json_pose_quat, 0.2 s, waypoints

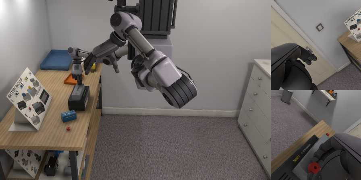R 488 -489 151, 1 1 -100, -16 99 1, 20, tips 16 30 124, 22 65 125, 5 64 124, -12 43 55, -28 40 51. L 220 311 643, 0 0 -100, -100 0 0, 96, tips 15 12 123, 26 -105 124, 5 -106 125, -16 -106 122, -40 -102 103. Base. Camera 110 1267 1099, -2 -87 -50, -100 1 4
{"right": {"position": [0.488, -0.489, 0.151], "rotation": [0.003, -0.078, 0.997, 0.003], "gripper": 0.020, "thumb": [0.016, 0.030, 0.124], "index": [0.022, 0.065, 0.125], "middle": [0.005, 0.064, 0.124], "ring": [-0.012, 0.043, 0.055], "little": [-0.028, 0.040, 0.051]}, "left": {"position": [0.220, 0.311, 0.643], "rotation": [0.001, -0.707, 0.707, 0.000], "gripper": 0.096, "thumb": [0.015, 0.012, 0.123], "index": [0.026, -0.105, 0.124], "middle": [0.005, -0.106, 0.125], "ring": [-0.016, -0.106, 0.122], "little": [-0.040, -0.102, 0.103]}, "base": [0.000, 0.000, 0.000]}

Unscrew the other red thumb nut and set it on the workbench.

{"right": {"position": [0.488, -0.490, 0.151], "rotation": [0.000, 0.300, 0.954, -0.003], "gripper": 0.032, "thumb": [0.015, 0.024, 0.123], "index": [0.023, 0.072, 0.125], "middle": [0.005, 0.072, 0.125], "ring": [-0.012, 0.042, 0.059], "little": [-0.028, 0.039, 0.054]}, "base": [0.000, 0.000, 0.001]}
